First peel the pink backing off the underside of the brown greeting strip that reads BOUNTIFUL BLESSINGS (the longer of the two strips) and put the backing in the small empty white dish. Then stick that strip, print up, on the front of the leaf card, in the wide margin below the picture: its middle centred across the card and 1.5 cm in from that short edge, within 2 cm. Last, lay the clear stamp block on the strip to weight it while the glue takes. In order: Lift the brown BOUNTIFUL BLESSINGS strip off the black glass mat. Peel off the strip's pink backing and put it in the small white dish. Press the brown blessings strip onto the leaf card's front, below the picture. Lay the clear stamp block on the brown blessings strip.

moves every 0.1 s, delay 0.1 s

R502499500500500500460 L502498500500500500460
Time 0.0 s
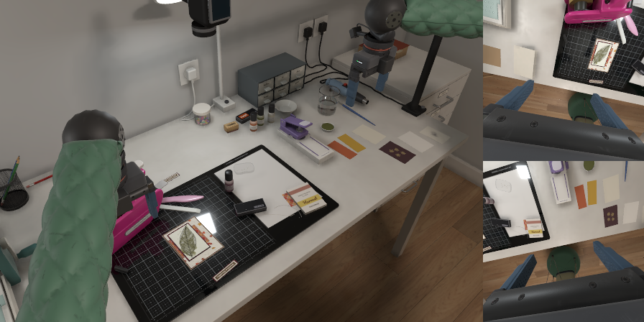C542 R583632467500600500579500561110e707597481 L446642366500600500579500561110e473605243

R499502495501497504460 L507504502500505500460
R494506486501492510460 L516514506500512500460
R491510480502488515500 L522522508500518500460
R490511478502487516500 L524524510500520500460
R490510478502487516500 L523524509500519500460
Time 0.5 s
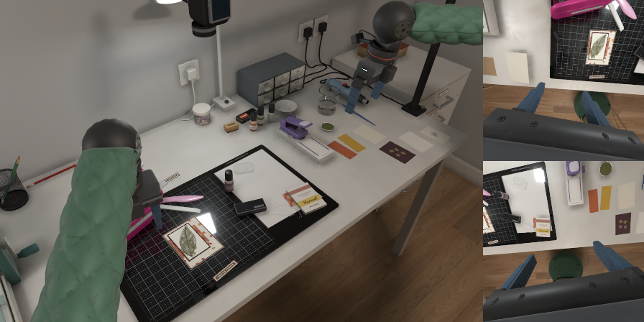C542 R580636461486599502571509570110e710600482 L453649369500600500589500545060e472607244

R489510478501487516500 L524524510500519500476e497501510
R489510478501487516460 L524524509500519500500
R490510477501488516460e509519503 L524523510500520500500
R491509477502488517465 L524524509500520500500
R491508477502487516500 L523523509501519500500
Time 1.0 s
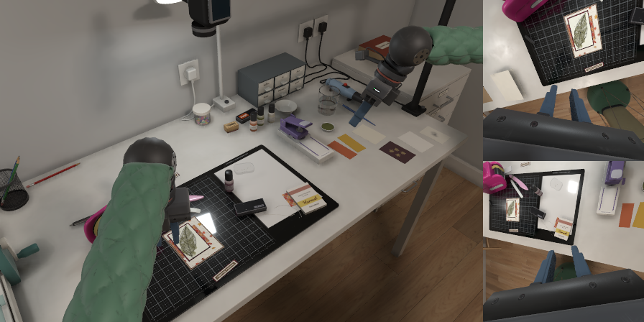C542 R574642450459591498549523584021e716610483 L464662374500600499599500512025e471609247

R491509477502487516500 L524524509501520500500
R490509477502487516500 L524524510500519500500
R490510477501487517500 L524524510500520500500
R491509477501487516500 L524524510500520500500e496502519
R492509477502487516500e503522501 L523524509500519500500
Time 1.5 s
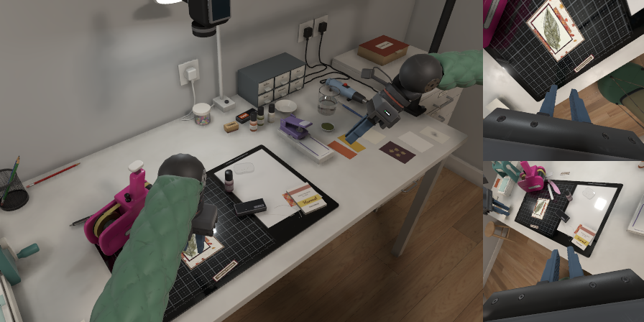C542 R568646439438578490523530593016e721621484 L475674378500600500598500481025e469612252

R492507477502488516500 L523523509500519500500
R492508476502488516500 L523524509500519500500
R492509476501487516500 L522525509500519500500
R492508476501487516500 L521528508500518500500
R493508477502488516500 L518532507500518500500e496508520
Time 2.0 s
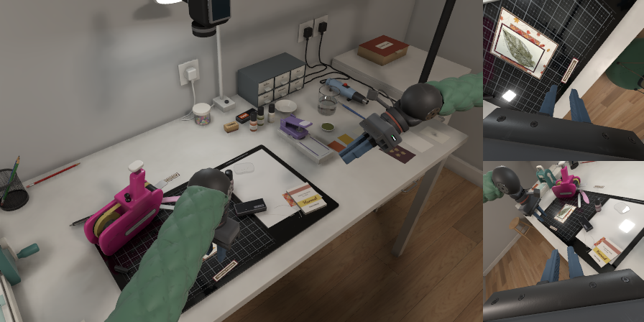C542 R563652426421556475490528595016e723632485 L487689383500600500583500445025e468614259

R493508476502488516500 L512534504501515500500e497509517
R493508475502487516500 L506535502501511500500e497512515
R495505481501490512500 L502526500500507500500
hold
R501499498500499502500 L501500499
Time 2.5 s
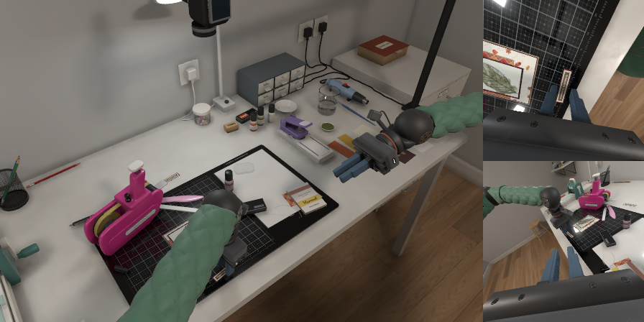C542 R559656416416537460466520592016e721645485 L491705385500600500570500429025e466619265

hold
hold
hold
hold
R502498499 L502497500
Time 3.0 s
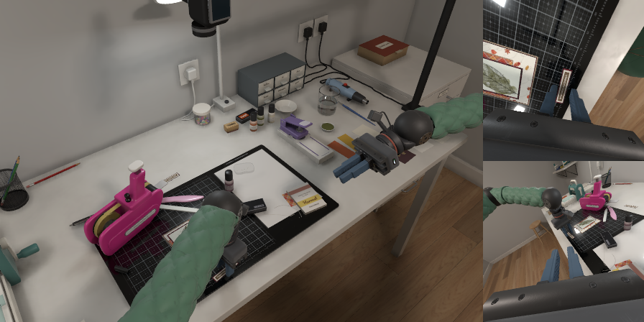C542 R559656416416537460465520592016e721646485 L491705385500600500570500429025e466619265

R502498498
hold
hold
hold
L500500500
L500502500
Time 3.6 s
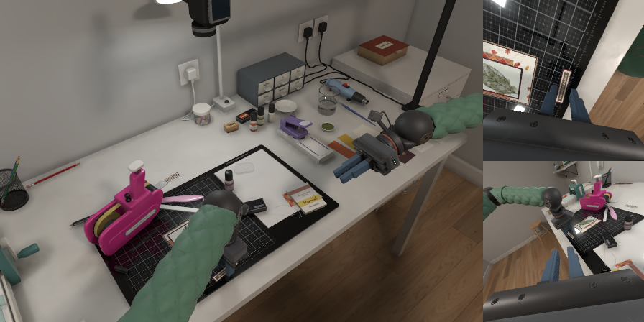C542 R559656415416537460465520592016e721645485 L491705385500600500570500429025e466619265

L500503500
L500503500
L500503500
L501503500
L501503500
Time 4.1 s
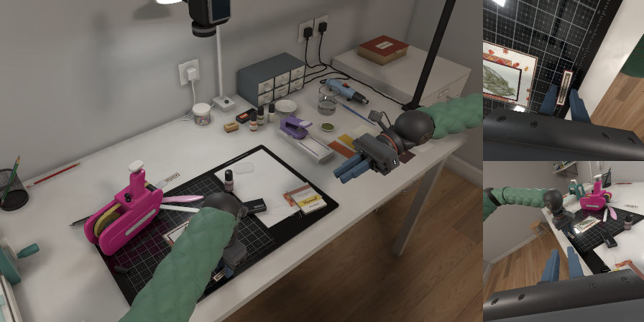C542 R559656415416537460465520592016e721645485 L491707385500600500570500429025e466620265

L501503500
L501503499
L501498500
hold
hold
hold
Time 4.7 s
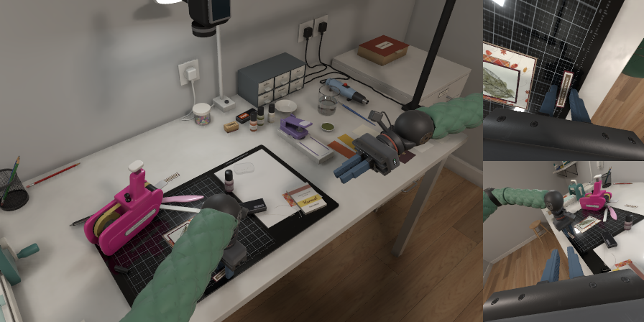C542 R559656415416537460465520592016e721646485 L491708385500600500570500429025e466620266

hold
L501498499
hold
L501499499
L501499500500501500492
L501499500
hold
L501499500500499500492
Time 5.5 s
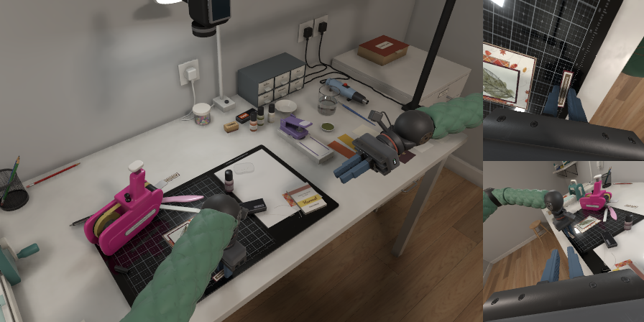C542 R559656415416537460465520592016e721645485 L491708385500600500570500428017e466620265

hold
hold
hold
hold
R494502493500497503500 L503486500502501499500
R486505486501495507500 L507473500504501497500
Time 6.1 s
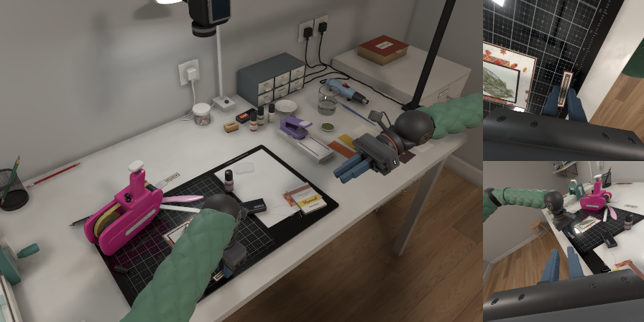C542 R559656415416536460465519592016e721646485 L491708385500600500570500429017e466620266

R482507482501494508500 L513468500507501492500
R482507482501494508500 L520471500510502488500
R482507483501494508500 L522475500512502486500e503505480
R482507483501493509500 L524477501512502486500
R483507483501493509500e475520499 L524479501512503486500
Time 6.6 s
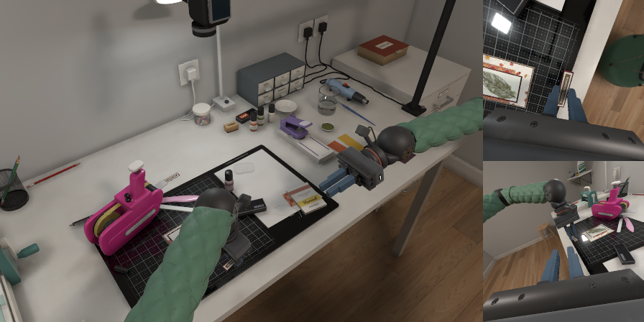C542 R549660407417526451453512587016e711654486 L499694386518597515568499427017e467621255

R483507484501494508500 L524479501512503486500
R483505483501494508500 L523479501512502486500
R483504484501495507500 L523479501512502486500
R484504484501495506500 L523477501513502486500
R486501486501496505500 L523477500513502486500
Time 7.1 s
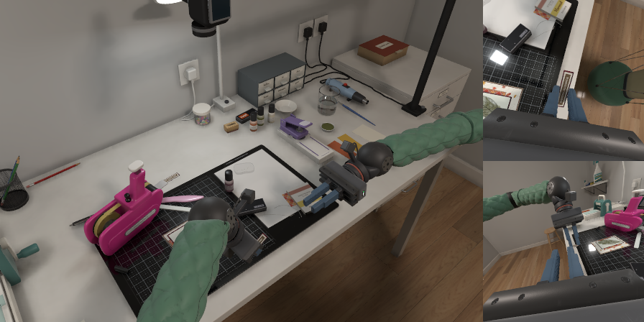C542 R539664399420516442442503582016e698665484 L510684386541585534564499424017e469625244

R488500488500498504500 L523477500512502486500
R489497489500499503500e482510497 L523477500512503486500
R490497491e482503498 L523476500512503486500
R491496492e484500499 L522478500512502486500
R493495492e485498499 L514486500508501491500
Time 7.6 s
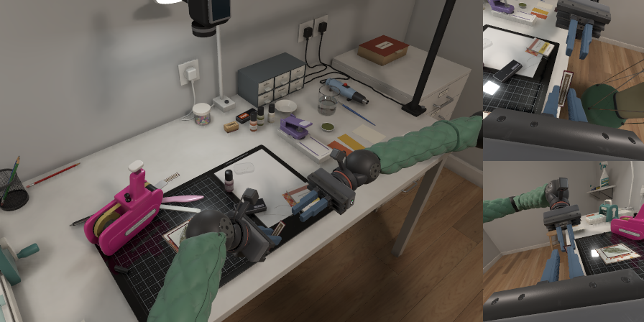C542 R533664393421512440439500579016e688671483 L521672386562563547561500421017e472631235

R494496492e486498499 L506494500
R496497494e490501499
Re494504498
hold
hold
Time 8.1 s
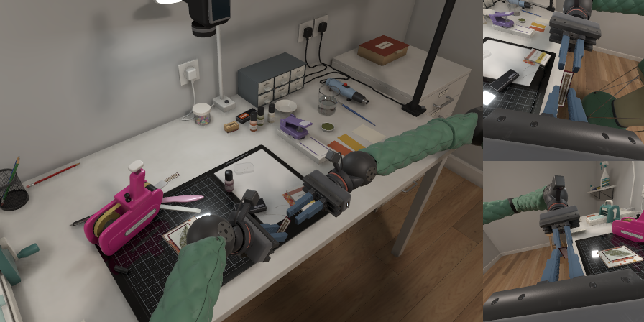C542 R530663391421512440439500579016e684668483 L524670386565557550561501420017e472632234

L501499499
hold
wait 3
R498498496
R496498494501500500500
R497498494e490496500
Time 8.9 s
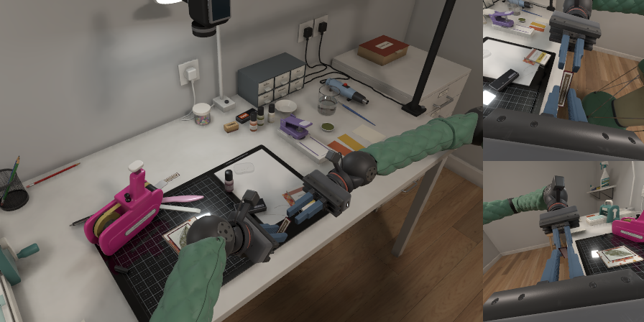C542 R530663391421512440439500579016e683668483 L524670386565557550561501420017e472632233

R500499497
hold
hold
hold
hold
R501498498 L501499499
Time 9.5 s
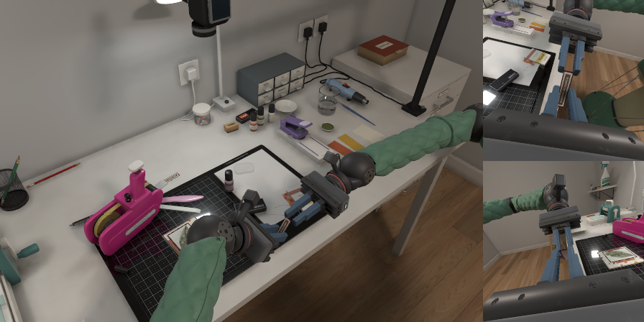C542 R529663390421513440439499579016e682665484 L524670386565557550561501420017e472632233

R501497498
hold
hold
hold
R498497496
R496496494
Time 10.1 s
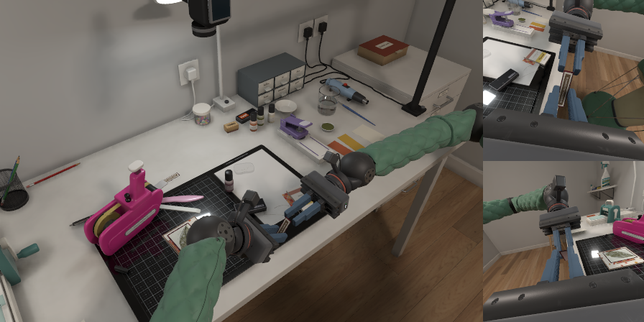C542 R528663389421513440439499579016e682665484 L524671386565557550561501420017e472632233

R497497495
hold
hold
R502499499500500499494
R501499498
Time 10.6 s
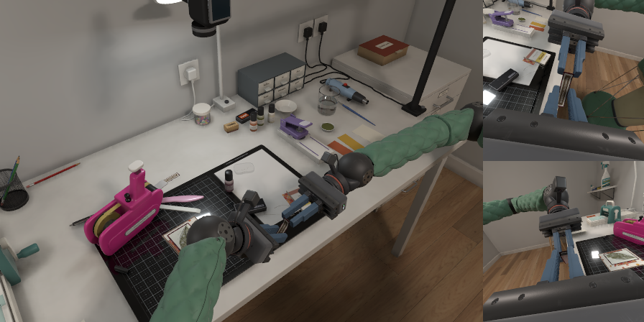C542 R527662388421512440439499579016e679664484 L524671386565557550561500420017e472632233

hold
R501499498500500500495
hold
hold
R502498499500500500496
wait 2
R502499498
R503500497
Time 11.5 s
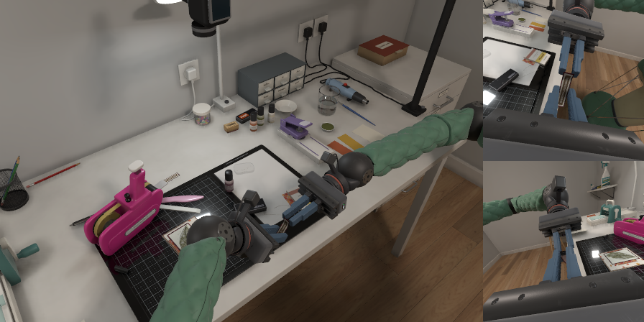C542 R527662388421513440439500579011e679664484 L524671386565557550561501420017e472632233

R504500497
R504500497
R504500497
R505500497
R505501497
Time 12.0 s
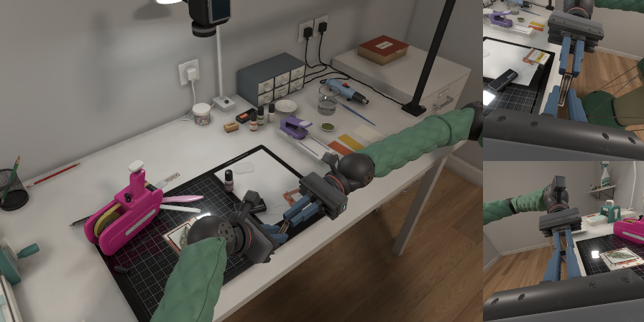C542 R527662388421512440440500580011e680664484 L524671386565557549560501420017e472632233

R505501497
R505501497
hold
R504500496
hold
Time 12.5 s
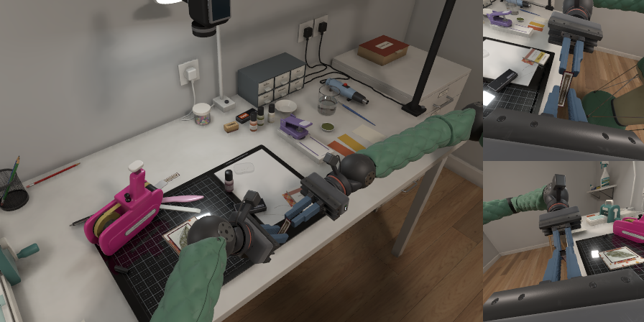C542 R528663389421512440440500580011e681664484 L524671386566557549560501420017e472632234

hold
hold
R504499495
R505500495
hold
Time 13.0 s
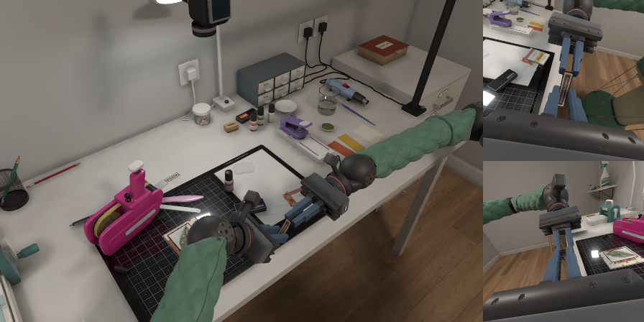C542 R528663388421512440440500580011e681664484 L524671386566557549559501420017e472632234

hold
hold
R503500497
R503501498
R503502499
R503502500
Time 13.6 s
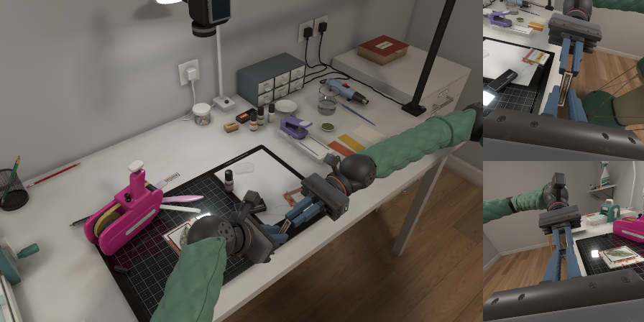C542 R529664389421513440440500580011e682665484 L524671386566557549560501420017e472632234

R503503501
R502503501
R502503500
R503503500e500504499
R503504500e500503499
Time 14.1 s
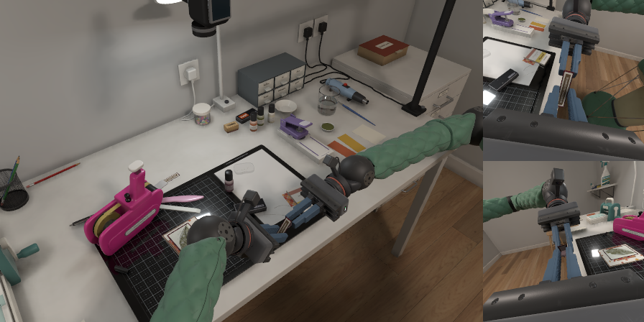C542 R529666390421513440439500579011e682668483 L524671386565557550561500420017e472632233

R502504500e499507498
R502505499e498510497
R501504499e497510497
R501504499e498508498
R501504499e498508498
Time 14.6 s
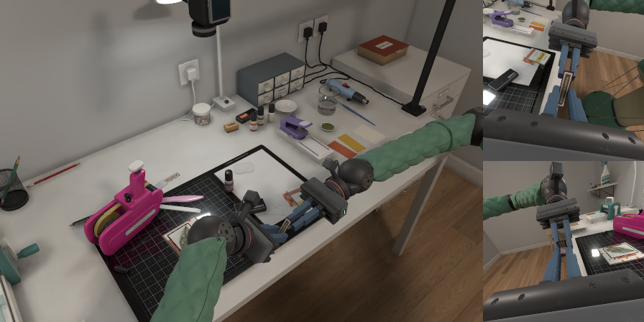C542 R529668390421512440439500579011e683669483 L524671386565557550561500420017e472632234

Re498507498
R502501499e498507498
Re498506498
hold
hold
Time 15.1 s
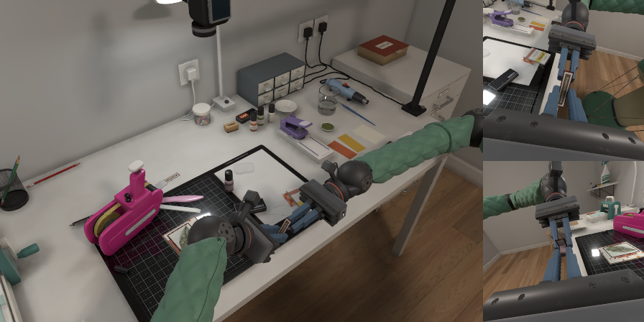C542 R528670389421512440439500579011e682670483 L524671386565557550561500420017e472632234

R501501499
R500502498
R499503497
R499503497
R498503496
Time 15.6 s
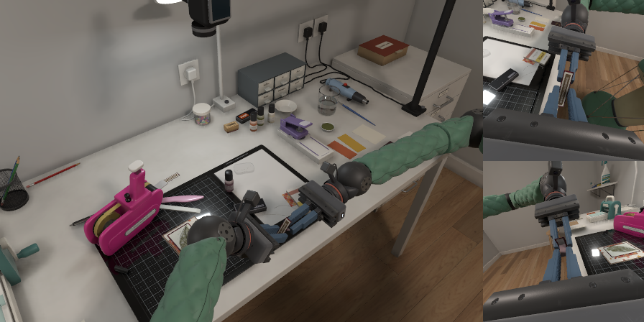C542 R528671389421512440439500579012e682670482 L524671386565557550561500420017e472632234

R498503496
R498502496
R498501496
R498501496
R497501495
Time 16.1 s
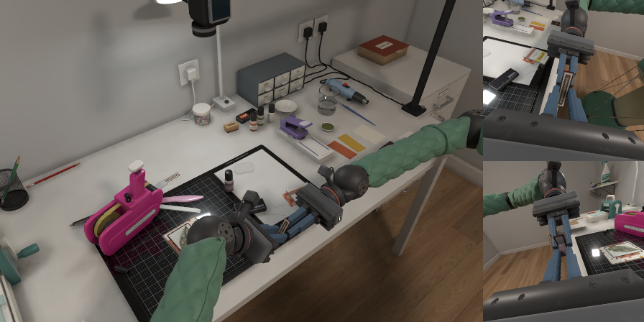C542 R526672388421512440439500579012e679670482 L523671386565558550561500420017e472632233

R497501495
R497500495
R498500495
hold
hold
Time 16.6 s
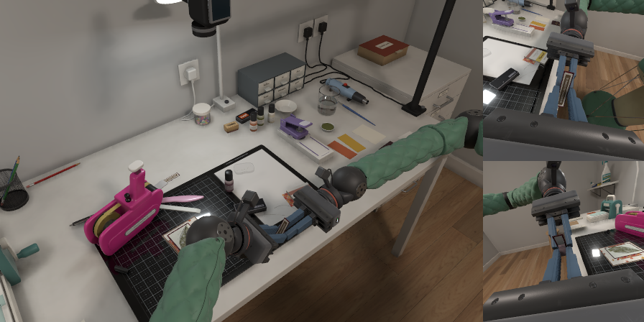C542 R525672387421512440439500579012e678670482 L523671386565558550561500420017e472632233

hold
R501500498
hold
R502500499
R502501499
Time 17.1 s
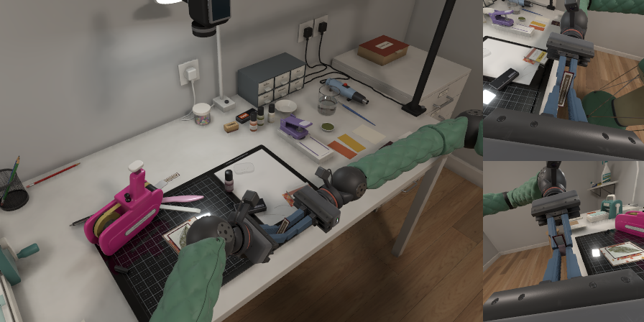C542 R525672387421512440439500579011e678670482 L523671386565558550561500420017e472632233

R503501499
R503501499
R503501500
hold
R503499500
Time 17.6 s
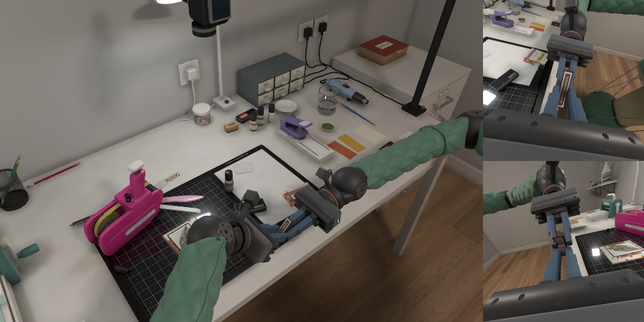C542 R525673387421513440439500579011e679670482 L524670386565557550561501420017e472632233

hold
hold
R502499499
hold
hold
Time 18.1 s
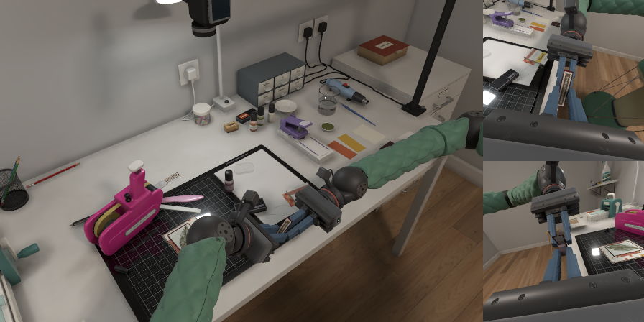C542 R526674388421513440439500579011e679671482 L523671386565557550561501420017e472632233

hold
R503498500
R504499501
R505499502
R506499502
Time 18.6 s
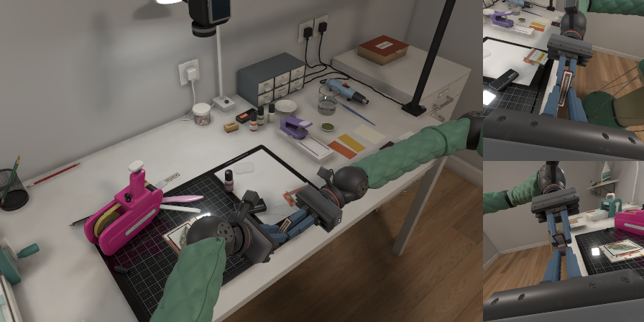C542 R526674388421513440439500579011e680672482 L523671386565557550561501420017e472632233

R506499502
R505500501
R505500501
R505499501
R505499502
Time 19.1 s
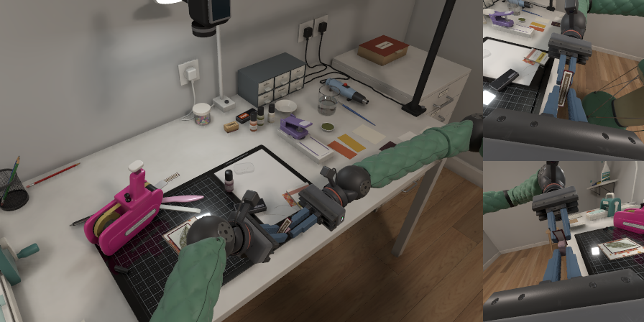C542 R528674389421513440439500579011e683674482 L524671386565557550561501420017e472632233

R505499502
R505500502
R505500502
hold
R502498500
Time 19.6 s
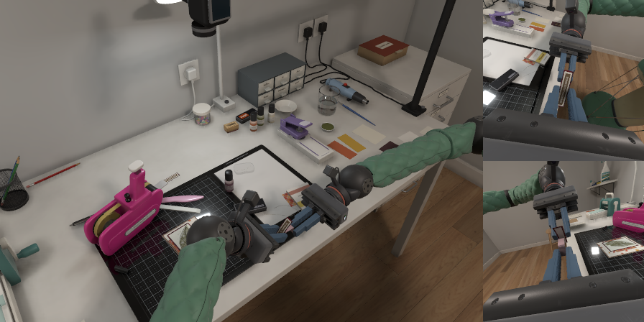C542 R531675391421513440439500579011e686675481 L523671386565557550561501420017e472632233

hold
hold
R508507505502501498500
R515513513504501496500e516494503
R517507528507501493500e521486505
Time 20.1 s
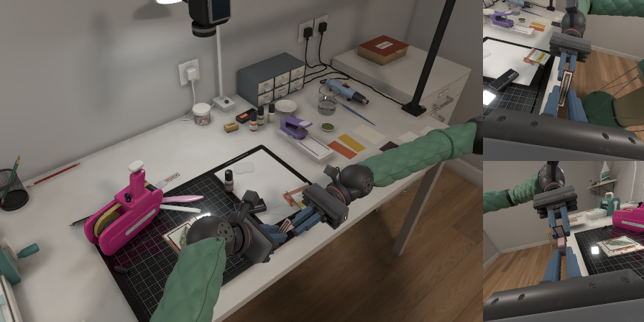C542 R532676392421514440439500580011e687675482 L523671386565557550561501420017e472632233

R513496539509501491500e519477507 L501499500499500501500
R509485548510502490500 L493503502497500504500
R506479552510502489500 L486507504494500507500e495492515
R505476553510502489500 L482508505493499509500
R504477553510502489500 L482508505493499510500
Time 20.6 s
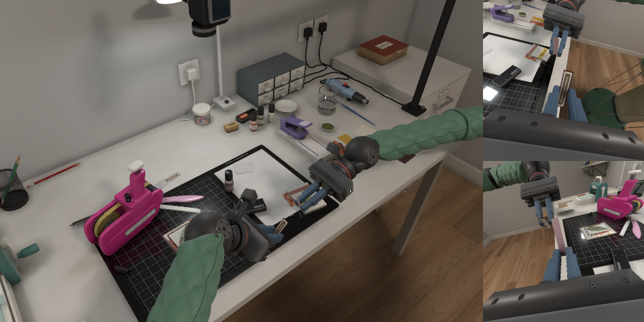C542 R537674413424535446441497581011e698661485 L520672387562562547561500420017e472631236

R505480556511502489500e503469504 L481509505493499510500
R505483556511502489500e500470503 L482509504492500509500
R506487558511502489500e498472502 L481509504492499509500
R506492558511502489500e495478501 L482508504493499510500
R506496559511502489500e494481501 L482508504493499510500
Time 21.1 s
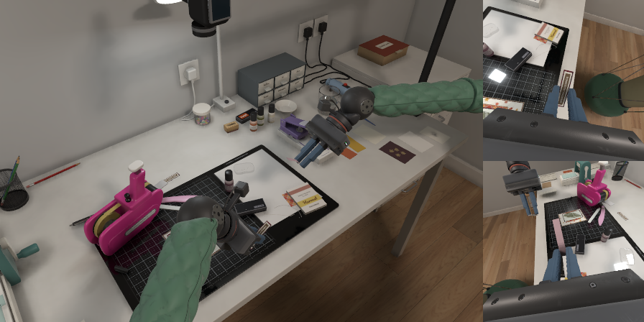C542 R539665438430556455443494582011e701644487 L511677389552576540561500421017e470627242

R506498560511502489500e492481501 L482508505492500510500
R506501560510502489500e489485501 L482509504492500509500
R506500560510502489500e487483500 L481507505493499509500
R506501561511502489500e483485500 L481507504493499510500
R507502560511502489500e482486499 L481508504492499510500
